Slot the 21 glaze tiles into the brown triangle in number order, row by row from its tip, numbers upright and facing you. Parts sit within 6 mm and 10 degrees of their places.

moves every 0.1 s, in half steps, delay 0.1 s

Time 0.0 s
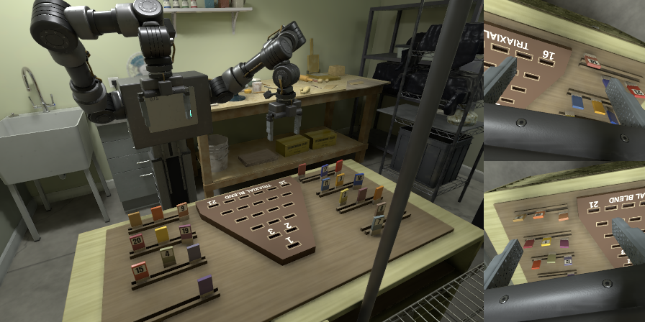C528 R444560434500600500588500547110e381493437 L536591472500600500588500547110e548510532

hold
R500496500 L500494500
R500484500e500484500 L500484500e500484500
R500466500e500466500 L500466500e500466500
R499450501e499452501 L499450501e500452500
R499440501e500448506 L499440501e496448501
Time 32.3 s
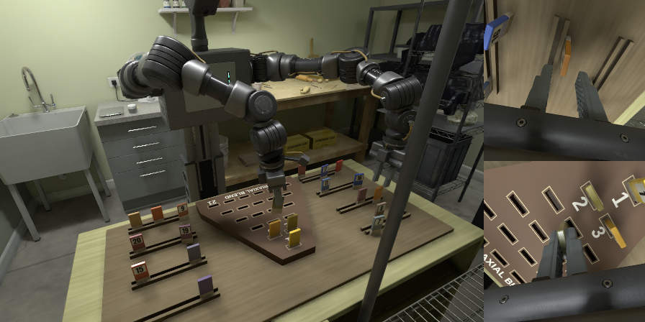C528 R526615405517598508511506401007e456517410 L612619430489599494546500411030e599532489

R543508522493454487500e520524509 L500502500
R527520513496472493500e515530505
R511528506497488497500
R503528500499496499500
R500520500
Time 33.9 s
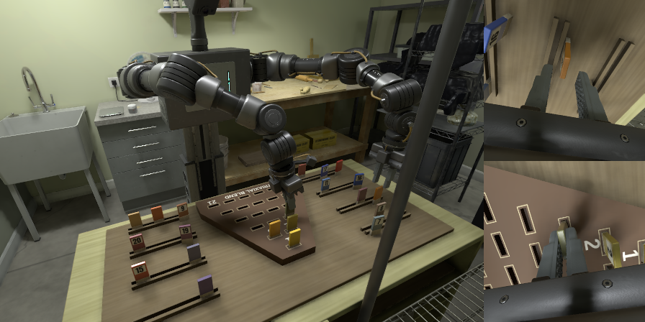C528 R534624409522597509540500408007e463527413 L612620430489599494546500411030e599533489

R500508500501500499516
R499504501e494510494
Re496508496
hold
hold
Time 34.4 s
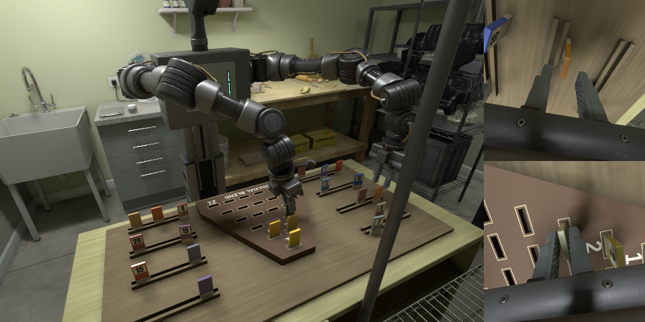C528 R534626409523597510540500408021e463529412 L612620430489599494546500411030e599533489

R500490500
R500478500
R497460500
R489452500
R473458498499500501500
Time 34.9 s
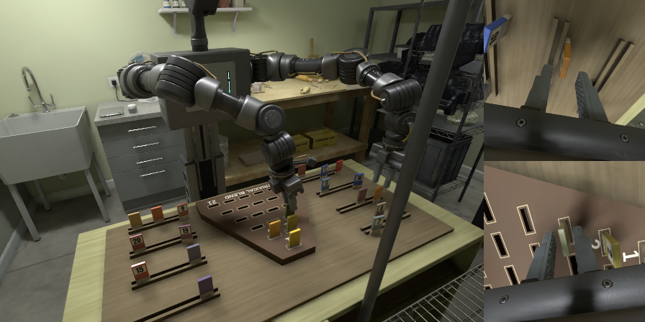C528 R534623409523597510540500408023e462527412 L612620430489599494546500411030e599533489

R451474497
R421490498500498503500
R394496496500500503507
R371500492498500504500
R359500494498500504500
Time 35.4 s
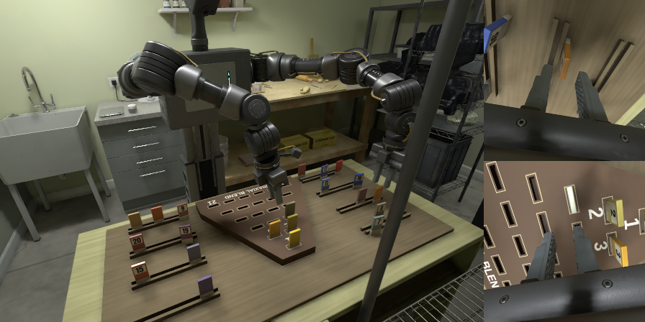C528 R520617409521597509540500408023e450519405 L612620430489599494546500411030e599533489

R353500493498498504500
R353500496498500504500
R354500495498500504500
R352500495500500506500
R353500493500498506500e366504484
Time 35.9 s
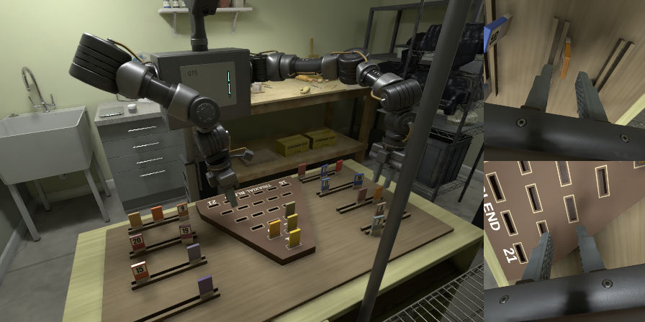C528 R485617408519598507540499408030e421514396 L612620430489599494546500411030e598533489

R350500493500500506500e357520489
R353502493498500504500e353528499
R352502495498500504500e351524512
R353500493498500504500e351530526
R356498493498500507500e352526536
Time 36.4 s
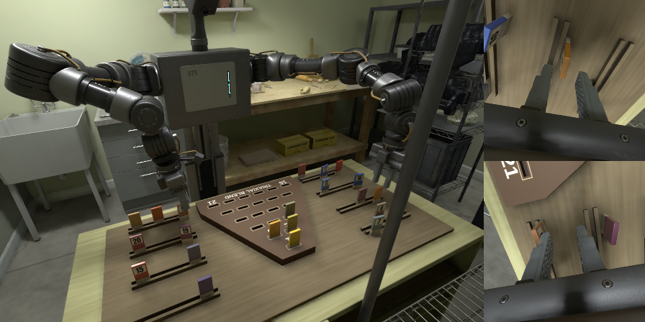C528 R450617406516599506540499409030e386517395 L612620430489599494546500411030e598533489

R366500495e363534545
R378502497498498504500e377534551
R402506496498500504500
R429510495
R459514498500500503500
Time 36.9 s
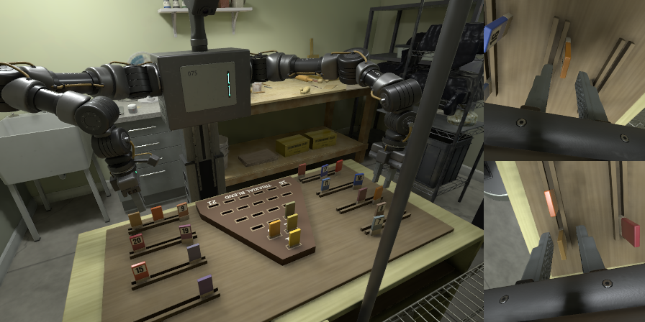C528 R419617405513599505541499409030e354525406 L612619430489599494546500411030e599533489

R482516498
R494512500
L500500500
hold
hold
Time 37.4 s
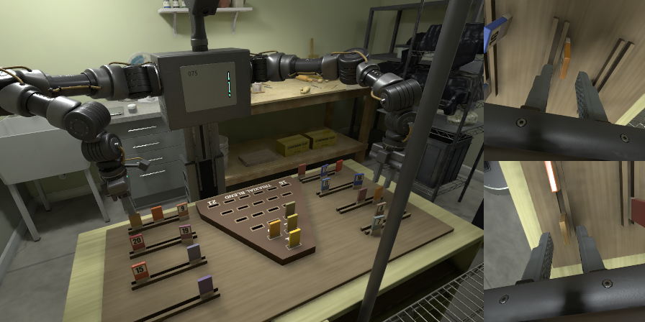C528 R413620405511599505541500409030e349528408 L612620430489599494546500411030e599533489

R500504500
R501508499
R501518499
R503526500500502500500
R501532501
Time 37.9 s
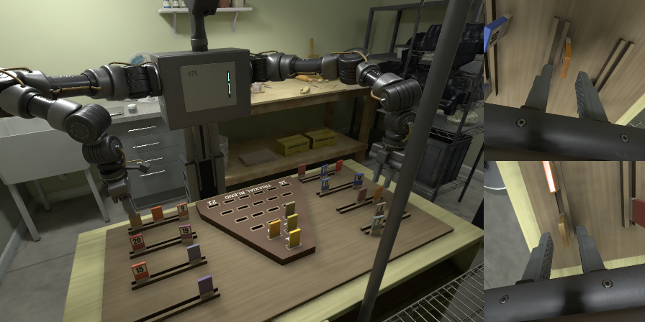C528 R413622405511599505541500409030e350528408 L612620430489599494546500411030e599533489

R500530500e504530496
R499524501
R499516501500500500476
R500508500
R500504500
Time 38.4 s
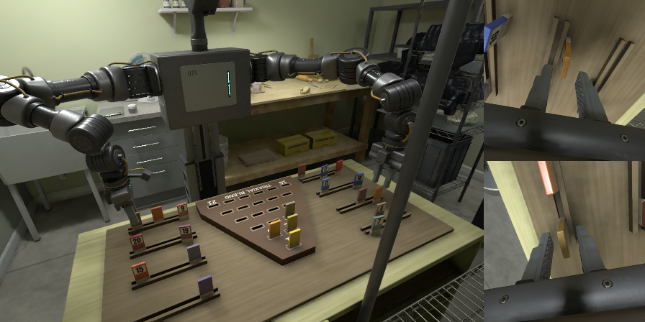C528 R413628405511599505540500408030e351533407 L612619430489599494546500411030e599533489

hold
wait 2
R500498500
R500490500
R500476500
R501452501
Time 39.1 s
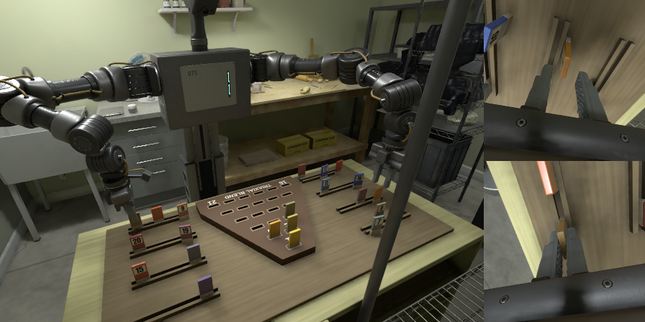C528 R413628405511599505540500408007e351533407 L612620430489599494546500411030e599533489

R501432501
R506418500
R514418500
R537434501
R561456500e559458472
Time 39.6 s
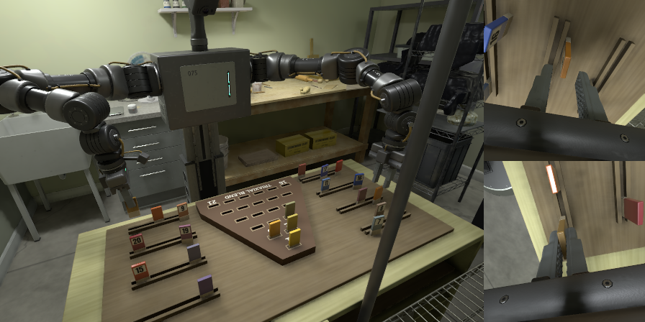C528 R414612405512599505540500408007e349526409 L612619430489599494546500411030e599533489

R592478498
R615492496
R633498498
R640500499
R641500501e645486467
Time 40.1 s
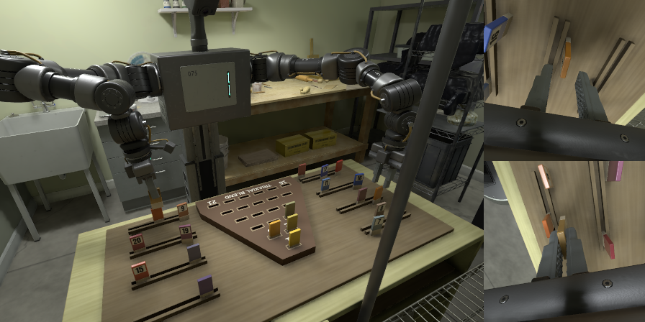C528 R437606404511599505540500408007e371519398 L612620430489599494546500411030e599533489

R644500501
R643500499
R643500499
R642498498
R642500498
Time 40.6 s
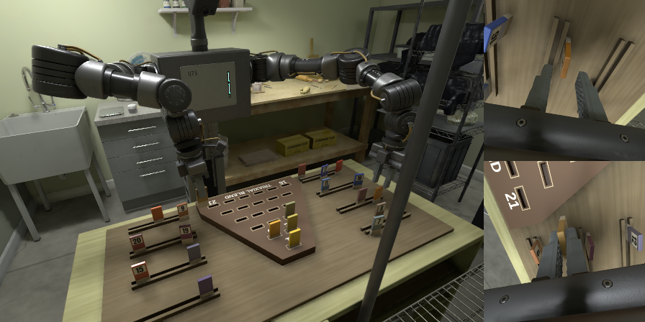C528 R471606404511599505540500408007e407517393 L612620430489599494546500411030e599533489

R643504497
R640510499e633510536
R632528499e628520542
R616542497
R592558498
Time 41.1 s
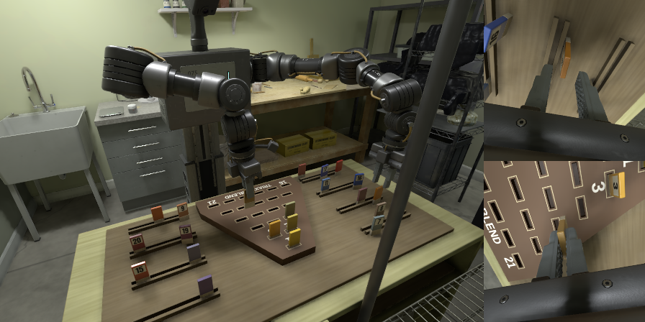C528 R505609404511599506540501408007e440520400 L612620430489599494546500411030e599533489

R568560496
R537550495
R517532495
hold
hold
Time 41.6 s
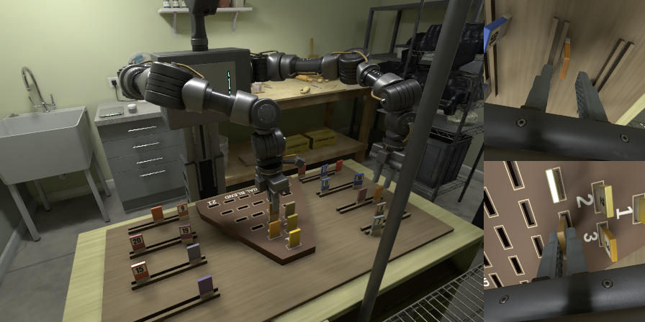C528 R521621403511599505540501408007e456529407 L612620430489599494546500411030e599533489

R497500500
hold
hold
L500504500500498500500
R499504499 L500510500500496500500
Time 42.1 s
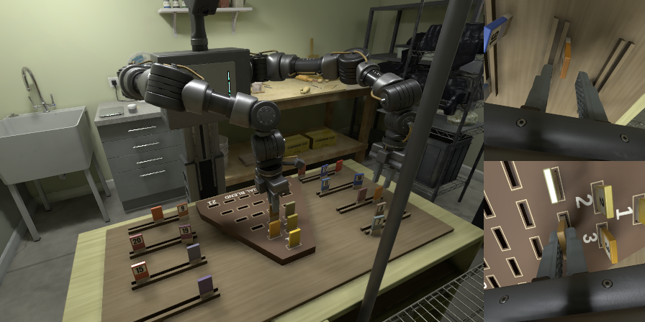C528 R521621403511599505540500408007e456530407 L612620430489599494546500411030e599533489

R499508499 L500520500501496499500
R499512499 L500526500501496499500
R500512500 L500532500500496500500
R500514500 L500532500
R499514501 L500526500
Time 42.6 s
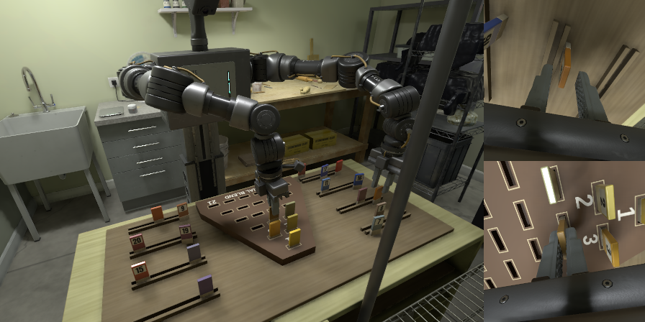C528 R521624403511599505540500408007e456531407 L612625430489599494549500413030e598536489

R499512501 L499516501500500500477
R499508501 L500506500
R500506500500500500516 L499504501
R500504500
hold
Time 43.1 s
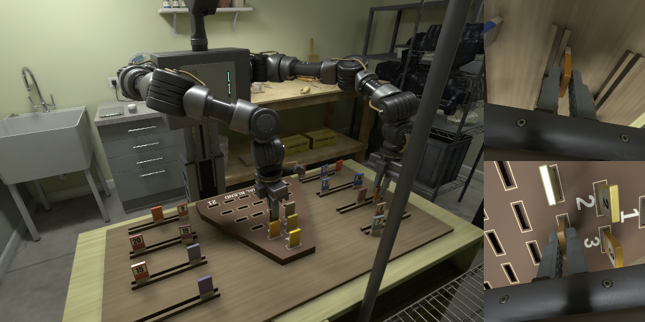C528 R521626403511599505540500408007e456533407 L612628430489599494549500413007e598539488

R500504500
L500500500
R500490500 L500490500500500500497
R500478500 L500476500e500478503
R497460500 L500450500
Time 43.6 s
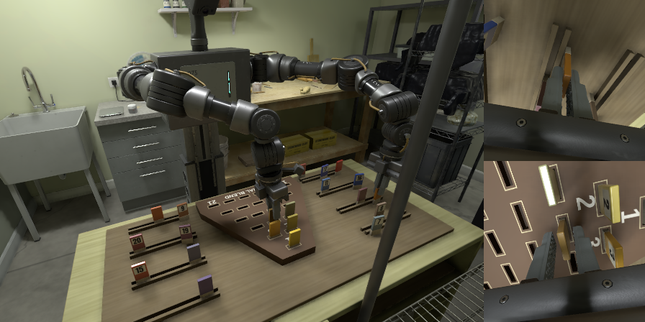C528 R521626403511599505540500408023e456533407 L612628430489599494549500413007e598538488

R489450503499500501500 L499428499
R473456504 L493412498
R452474507498500504500 L485410495
R425490511498498507500 L465420489
R401496514496496510506 L443438480500502500500e489448497
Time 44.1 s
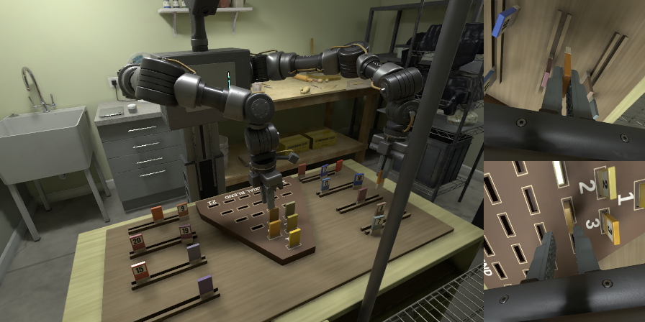C528 R515617404509599504540500408023e451526405 L610610429489599494550500413007e599528490

R381500517496496510500 L416464472501504499500e483460488
R369500519494496511500 L395482468e479476478
R359500520495496513500 L376496463500504500500e477494470
R359500520495496513500 L371498460
R362500520495498513500 L370500458499504501500
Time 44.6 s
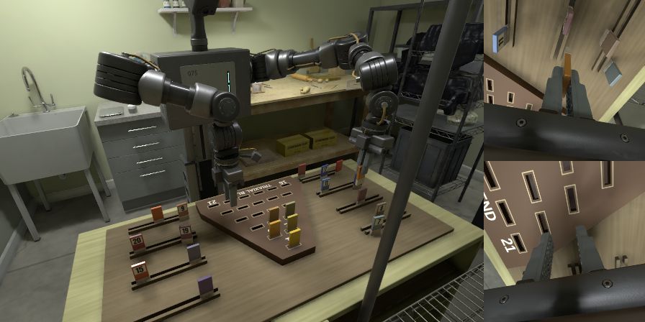C528 R485617409501600499543499410029e433522397 L587603422490599494547500412007e595520487

R364500522495498513500 L370500458e450490445
R371500521495496513500 L368500457501504501500e441482443
R384500517497496511500 L368498460500504500500
R408504513497498508500 L367500458500504500500
R432508510498498507500e468498498 L370500458500504500500
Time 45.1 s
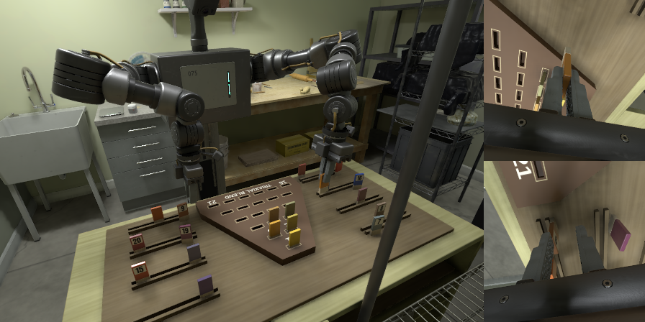C528 R454617413492600495546499411029e414520393 L555603412490599495545500411007e582518474

R460514507 L370500458
R483516502500500503500 L372500458499504501500
R494514503 L372500458499504501500
R499506501499500501500 L377502460499504501500
R500500500 L392510467500504500500
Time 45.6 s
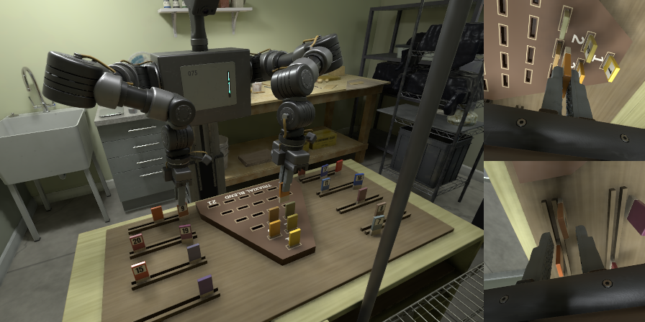C528 R447620415490599495546500411029e409521392 L524603402489599495542500409007e562520460

L413522475e423514468
L441540481
L464558488
L485568495
L496564498
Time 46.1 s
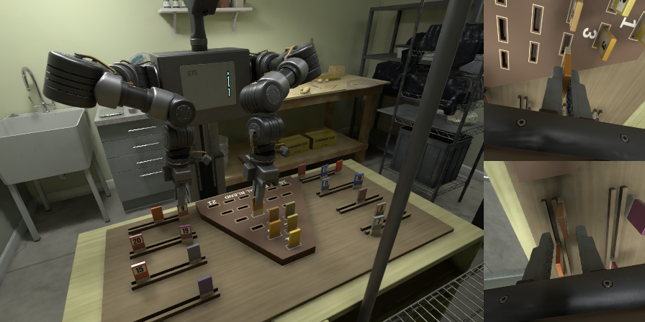C528 R447620415489599494546500411029e409521392 L507612397489599495540500409007e545525452

L503548500
L500532500
L500514500
hold
hold
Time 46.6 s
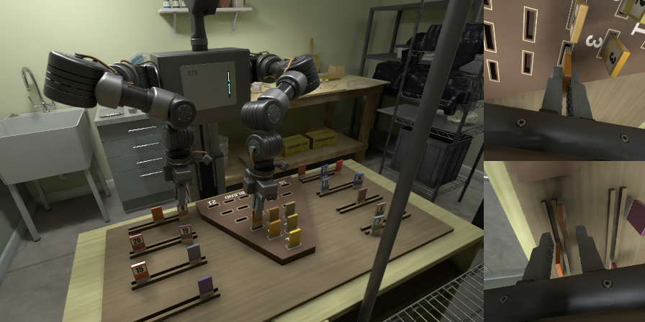C528 R447620415489599494546500411029e409521392 L507621397489599495540500409007e544533451

hold
L500500500499500501500
L499504501
L499510501
L499516501500502503500
L500518500
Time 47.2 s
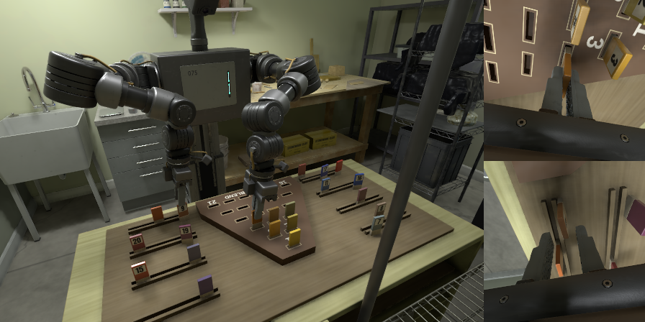C528 R447620415489599494546500411029e409521392 L507623397489599495540500409007e544533451

L500518500
L500516500
L500510500499500499516
L500506500
hold
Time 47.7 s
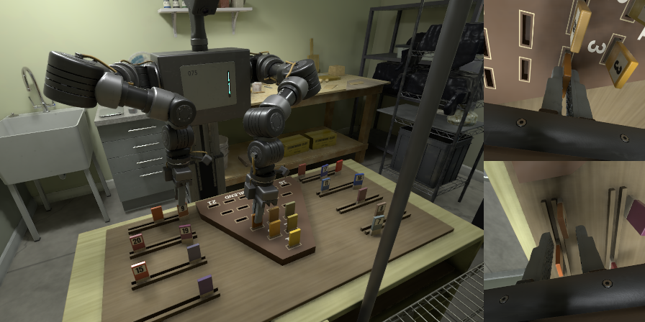C528 R447620415489599494546500411029e409521392 L507626397488599494540500408008e545536451

L500504500
L500498500
L500490500
L501476501
L501454501500498500500
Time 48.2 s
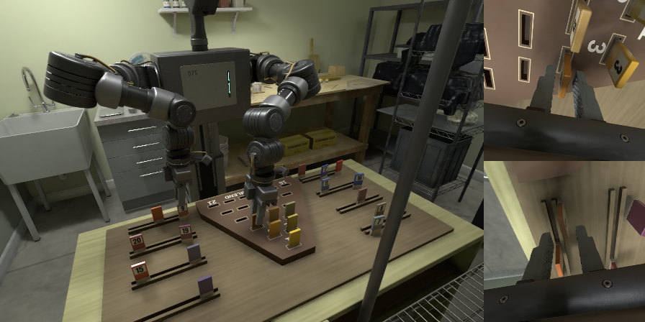C528 R447620415489599494546500411029e409521392 L507625397488599494540499408023e544536451

L507440502500496500500
L524442499500488500500
L548458498501478499500e528468512
L576476496501464499500
L601492496500454497500
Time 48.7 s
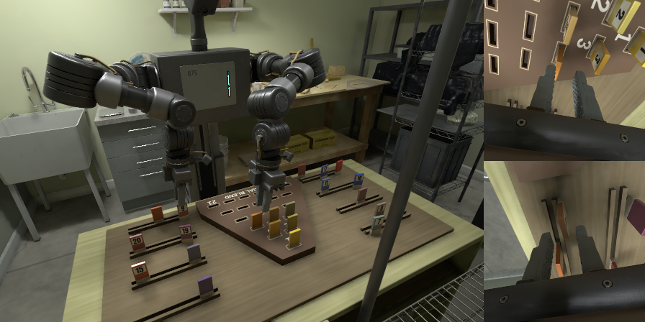C528 R447620415489599494546500411029e409521392 L513614397489599493549499413023e548529453

L619500495497444497500
L630500492496440498526
L637500494496436498500
L640500494494436500500
L639500495494434500500e554506531
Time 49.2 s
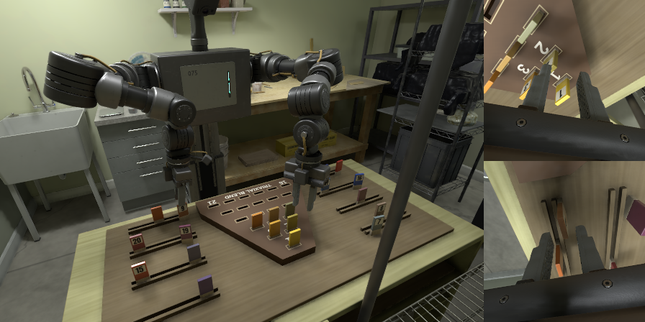C528 R447620415489599494546500411029e409521392 L543613395496599487584497446040e564529459

L637500494493436501500
L637498494491436503500
L637500494491436503500
L629500493491440503500
L616504495491446503500
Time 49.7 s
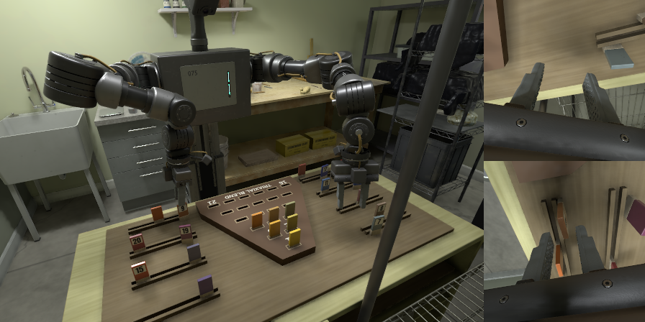C528 R447620415489599494546500411029e409521392 L576613393502598481600497498049e576532466

L589514495491458503500
L567528497493468501500
L538530500497482500500
L520524498499492499500
hold
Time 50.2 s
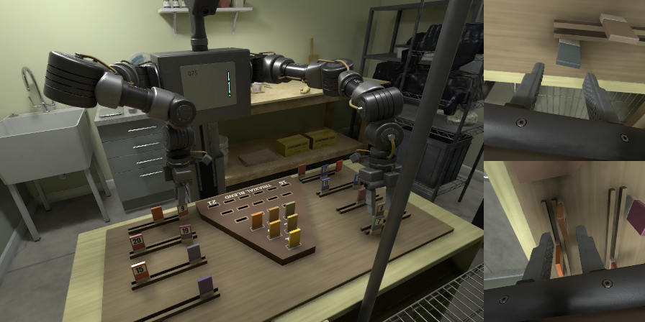C528 R447620415489599494546500411029e409521392 L594618392506597477597500526049e578538467

hold
hold
hold
L501500501
L500502500
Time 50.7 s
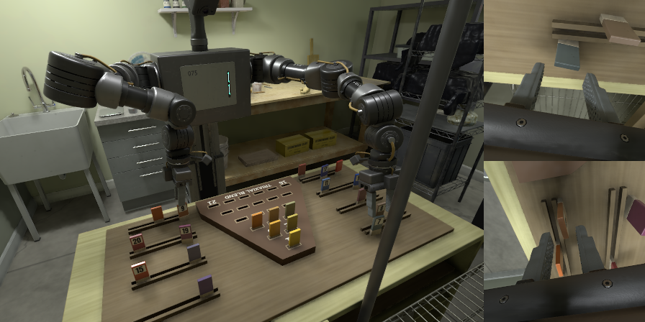C528 R447620415489599494546500411029e409521392 L594619392507597477597499526049e577539467

L500506500
L500510500499500501500
L501520501
L503528503
L503534503
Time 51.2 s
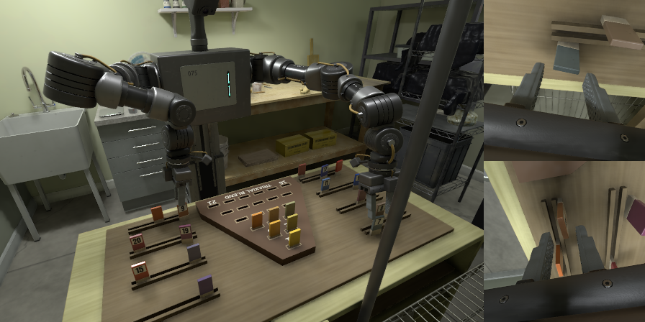C528 R447620415489599494546500411029e409521392 L594622392506597476597500526049e578540467

L501530501
L499524499
L499516499500500500478
L500508500
L500504500
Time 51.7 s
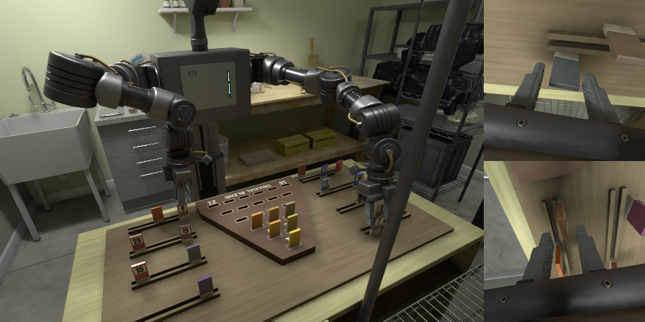C528 R447620415489599494546500411029e409521392 L595628392506597476596500526040e576545466

hold
hold
hold
L500500500501500501495
L499490501
L497476503501502499500
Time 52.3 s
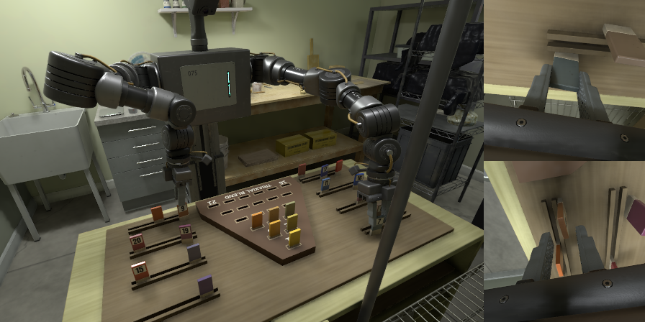C528 R447620415489599494546500411029e409521392 L595628392506597477596500526031e576545466

L491456505503512497500
L480448511504528496500e515452507
L466456519510548493500e511450506
L453472526513564490500
L440492532517582489500
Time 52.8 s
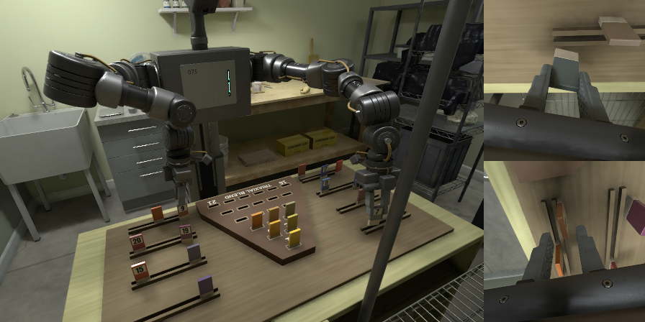C528 R447620415489599494546500411029e410521392 L591619394505598479599497510031e578537468

L433494534519594491500
L427500539520602492500
L427500539517604495500
L425500541517604498500e483468491
L425500541517604500500e478466488
